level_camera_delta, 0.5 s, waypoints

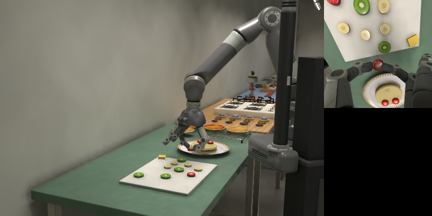R 128 445 1562, -3 100 1, -76 -3 65, 21, tips 0 -25 158, 30 118 163, 0 19 161, -30 122 160. Base. Camera 510, 0 17 99, 100 -1 0

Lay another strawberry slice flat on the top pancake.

R528495615501539500498t500501499i500503497m500499500r500500500 B500500500
